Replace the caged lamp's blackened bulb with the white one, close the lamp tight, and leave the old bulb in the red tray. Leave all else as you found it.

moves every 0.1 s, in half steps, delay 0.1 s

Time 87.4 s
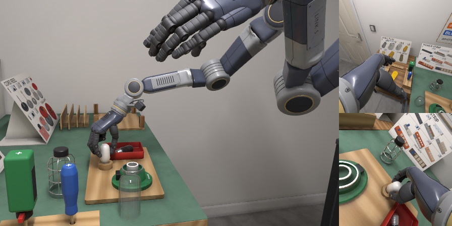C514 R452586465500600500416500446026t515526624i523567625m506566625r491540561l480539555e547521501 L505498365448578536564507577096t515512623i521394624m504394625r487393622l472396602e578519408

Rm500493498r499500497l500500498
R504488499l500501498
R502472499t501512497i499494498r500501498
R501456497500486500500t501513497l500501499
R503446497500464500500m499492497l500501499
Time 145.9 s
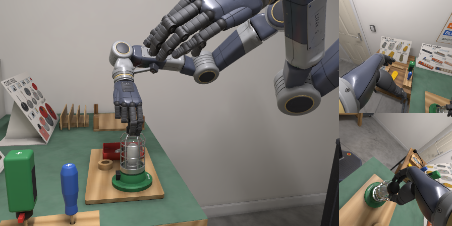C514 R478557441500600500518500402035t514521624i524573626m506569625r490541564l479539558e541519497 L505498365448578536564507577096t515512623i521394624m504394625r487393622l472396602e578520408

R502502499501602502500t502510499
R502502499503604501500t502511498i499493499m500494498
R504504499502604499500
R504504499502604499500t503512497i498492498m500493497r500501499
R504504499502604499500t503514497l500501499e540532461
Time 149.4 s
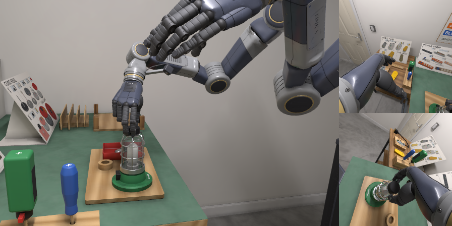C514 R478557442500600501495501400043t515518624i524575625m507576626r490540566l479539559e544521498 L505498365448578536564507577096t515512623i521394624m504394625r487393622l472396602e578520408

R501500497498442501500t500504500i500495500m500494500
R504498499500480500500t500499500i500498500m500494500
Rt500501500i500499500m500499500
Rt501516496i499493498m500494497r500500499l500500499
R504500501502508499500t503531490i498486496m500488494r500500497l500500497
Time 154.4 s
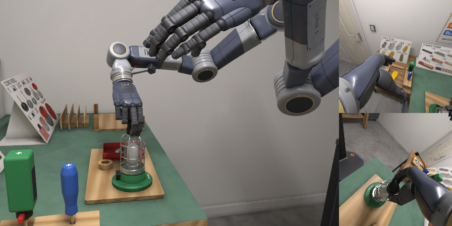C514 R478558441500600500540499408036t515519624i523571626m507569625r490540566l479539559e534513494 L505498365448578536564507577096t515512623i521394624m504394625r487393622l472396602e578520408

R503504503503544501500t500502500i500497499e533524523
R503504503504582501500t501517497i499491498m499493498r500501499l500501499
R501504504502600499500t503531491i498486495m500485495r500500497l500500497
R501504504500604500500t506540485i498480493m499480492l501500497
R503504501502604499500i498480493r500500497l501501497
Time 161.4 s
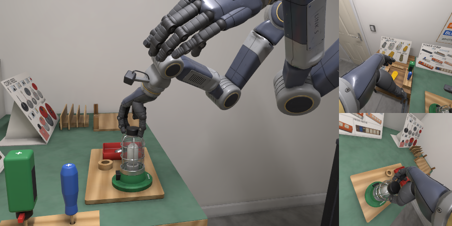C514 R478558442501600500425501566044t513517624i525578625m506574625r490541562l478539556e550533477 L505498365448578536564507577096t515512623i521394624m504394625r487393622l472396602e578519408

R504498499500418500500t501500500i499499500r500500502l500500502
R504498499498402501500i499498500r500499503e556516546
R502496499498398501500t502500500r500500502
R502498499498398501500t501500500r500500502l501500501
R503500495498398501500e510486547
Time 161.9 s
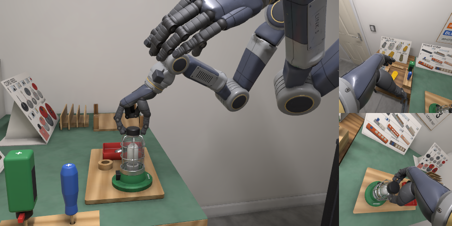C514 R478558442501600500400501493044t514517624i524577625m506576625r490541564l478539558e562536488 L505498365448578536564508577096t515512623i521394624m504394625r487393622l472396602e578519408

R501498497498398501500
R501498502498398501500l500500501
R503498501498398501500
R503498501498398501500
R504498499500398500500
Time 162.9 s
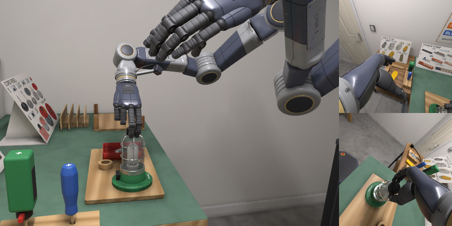C514 R478559442500600501531501405039t515521624i524573625m506576625r490541566l479539560e536514496 L505498365448578536564507577096t515512623i521394624m504394625r487393622l472396602e578519408

Rt502522494i498487497m500489497r500500497l500500497
Rt502523493m500488496l501500497
R506498498500500500500t503525492i499486497m500491497r500500497
Rt503528491i499484496m500490497r500500497l501501498
Rt504531489i498483496m500488496l500500498
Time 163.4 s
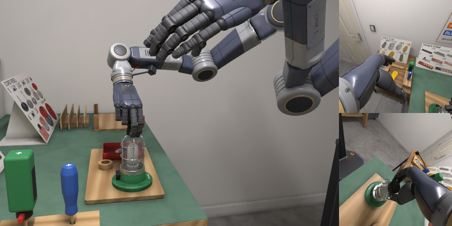C514 R478559442500600500539500408032t515524624i523572625m506571624r490541563l479539557e534512495 L505498365448578536564507577096t515512623i521394624m504394625r487393622l472396602e578520408

Rt504535486i498481494m500487495r500500497l500500498
Rr500500497l500500498
Rl500501498
R506500498500502500500i498481495m500486495r499501497l500501498
R506500498500516500500
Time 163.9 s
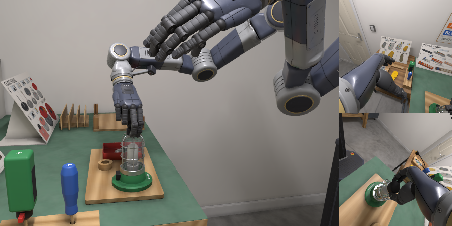C514 R478559442500600500539500408031t515524624i524571625m506571624r491541559l479540553e534512495 L505498365448578536564507577096t515512623i521394624m504394625r487393622l472396602e578519408

R508502497502530499500e521514518
R506502498502532499500t506534486r500501499l500501499
R506504498500530500500
R503504497501528502500t512535486i497483495r500502499l500501499
R503504497503526501500
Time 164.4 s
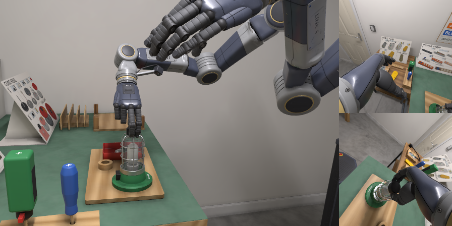C514 R478559442500600499518499402030t509525623i525570625m507571624r490542556l478542551e539516498 L505498365448578536564507577096t515512623i521394624m504394625r487393622l472396602e578519408

R503502497502522499500
R503502497502520499500t515535486m498485494
R503502497503520501500
R503502497501520502500
R503502497500518500500t516535486
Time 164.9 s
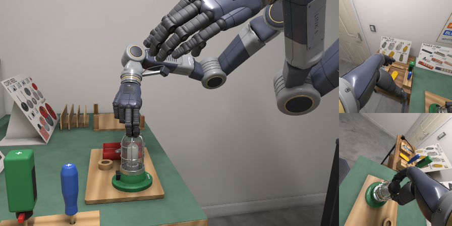C514 R478559442500600500499500400030t509525623i524569625m506571624r490543556l478542551e544519500 L505498365448578536564507577096t515512623i521394624m504394625r487393622l472396602e578519408

R503502497502516499500
R503502497502516499500t518536486
R503502497502516499500
R503502497500514500500
R503502497501514502500t519536485
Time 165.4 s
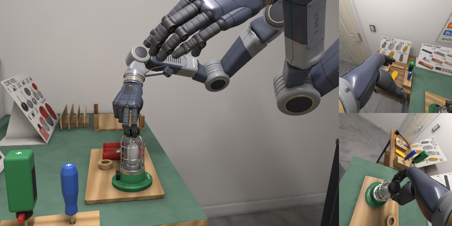C514 R478559442500600500487500401030t509525623i524569625m506570624r490543556l478542551e546522500 L505498365448578536564507577096t515512623i521394624m504394625r487393622l472396602e578519408

R503502497503514501500
R503504497502514499500
R503504497500514500500
R503502497500512500500t519536484i496482494
hold
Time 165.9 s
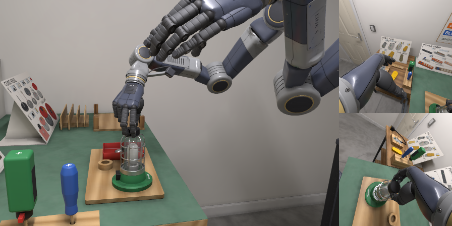C514 R478559442500600500478500403030t510525623i525569625m506570624r490543556l478542551e549523500 L505498365448578536564507577096t515512623i521394624m504394625r487393622l472396602e578519408

R503502497502506499500t514528491i497487496m499490497
Rt506510498i499495499m500496499
Rt500499500i500501500m500501500
Rt501498500i500502500m500502500
Rt501497500i500504500m500503500
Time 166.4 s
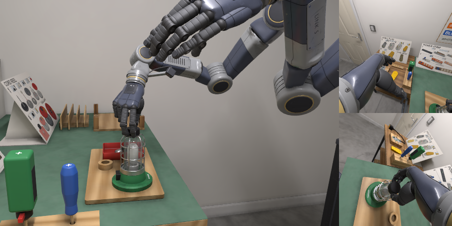C514 R478559442500600500476500403032t508523623i525570625m506571624r490543556l478542551e549524500 L505498365448578536564507577096t515512623i521394624m504394625r487393622l472396602e578519408

Rt502497500i500505500m500504500
Rt505487500i500513500m500513501r500498504l501498502
Rt507484500i499511500r500499503l500499503
Rt508484500m501507501r500498507l501498506
Rt504494501r500499504l500499503
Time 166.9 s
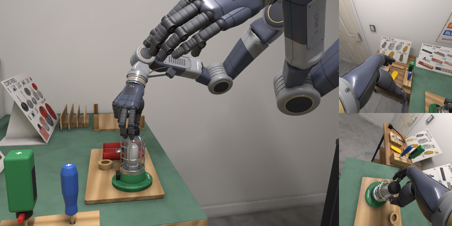C514 R478559442500600500474501403056t512511623i525582625m506583625r490542558l478541553e549524500 L505498365448578536564507577096t515512623i521394624m504394625r487393622l472396602e578519408

Rt501502501l501498503
Rt499505501r500500502l501499503
hold
Rr500500502
Rr500500502
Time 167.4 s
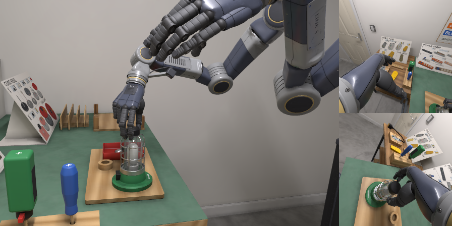C514 R478559442500600500474500403061t515509624i524584625m507584625r490541564l479539559e549524500 L505498365448578536564507577096t515512623i521394624m504394625r487393622l472396602e578519408

hold
Rr500499501
R504496499t500496500i500504500m500505500
R504478499499500496500i500505500
R502456499497502492500t500496500e480478509
R504436501496512489500e477472514
R507426502494526483500
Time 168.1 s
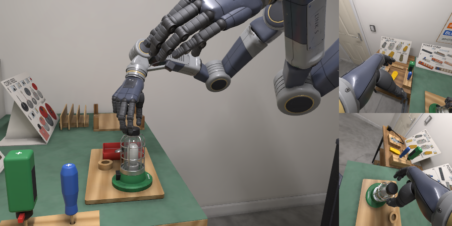C514 R478553442504600499472500404069t515505625i524589625m507589625r490540566l479539559e548522501 L505498365448578536564507577096t515512623i521394624m504394625r487393622l472396602e578519408

R514438504492542482500
R518460504492556482500
R521474506490562482500
R523480507487564486500
R523482507485564488500
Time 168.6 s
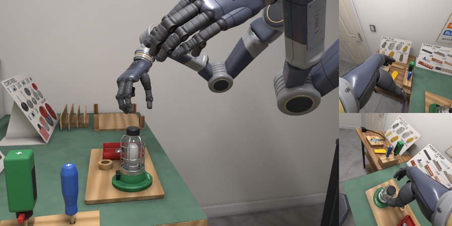C514 R483540443517597485432500427069t515505625i524589625m507589625r490540566l479539559e551523503 L505498365448578536564507577096t515512623i521394624m504394625r487393622l472396602e578519408

R523482507485562488500e547532490
R523482507484562491500e550532485
R525482506483564493500e552538472
R527482504481564494500e554540460
R527484506482562496500e553536452
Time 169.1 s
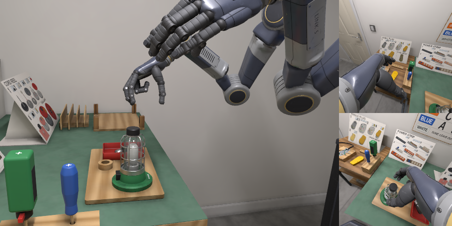C514 R488535445508592461402500480069t515505625i524589625m507589625r490540566l479539559e566533499 L505498365448578536564507577096t515512623i521394624m504394625r487393622l472396602e578519408

R529484505483562499500e557534443
R528484503482562502500
R528484501482562504500
R528484501483562506500
R530484500484564508500
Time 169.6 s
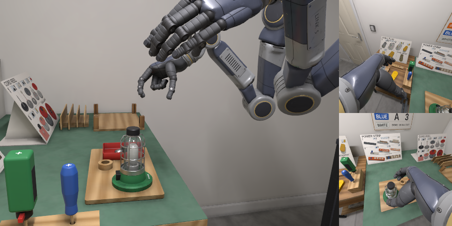C514 R495530446475582448410500544070t515504625i524589625m507589625r490540566l479539559e586544476 L505498365448578536564507577096t515512623i521394624m504394625r487393622l472396602e578519408

R530484500486564509500
R529484499489562512500
R529486499490562514500
R527486497490560514500
R524486496492554515500
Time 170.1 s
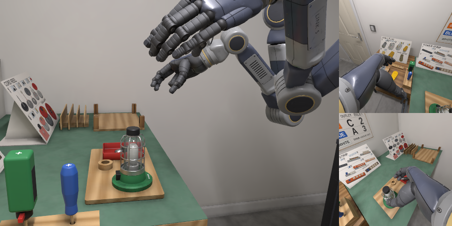C514 R501525447439571465451501587070t515504625i524589625m507589625r490540566l479539559e598544464 L505498365448578536564507577096t515512623i521394624m504394625r487393622l472396602e578519408

R518490498496544512500
R514494497499534509500
R506496500500520506500
hold
hold
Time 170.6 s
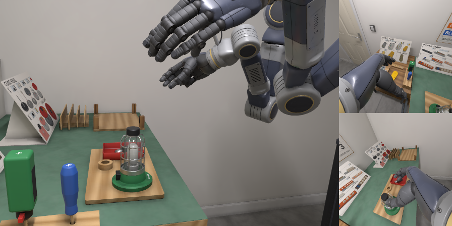C514 R503523448425564481476501597070t515504625i524589625m507589625r490540566l479539559e584544475 L504498365448578536564507577096t515512623i521394624m504394625r487393622l472396602e578519408

hold
hold
hold
hold
hold
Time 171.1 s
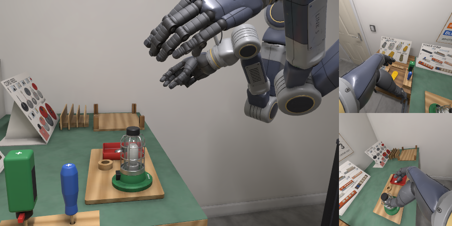C514 R503523447426564481475500597070t515504625i524589625m507589625r490540566l479539559e583544475 L505498365448578536564507577096t515512623i521394624m504394625r487393622l472396602e578519408

hold
hold
hold
hold
hold
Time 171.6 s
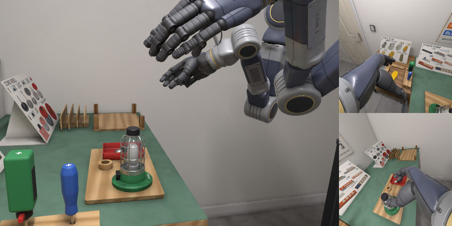C514 R503523447426564481475500597070t515504625i524589625m507589625r490540566l479539559e583544475 L505498365448578536564507577096t515512623i521394624m504394625r487393622l472396602e578519408

hold
hold
hold
hold
hold
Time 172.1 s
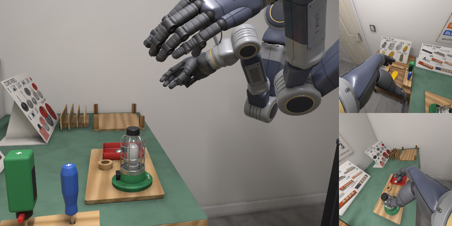C514 R503523447426564481475500597070t515504625i524589625m507589625r490540566l479539559e583544475 L505498365448578536564507577096t515512623i521394624m504394625r487393622l472396602e578519408

done
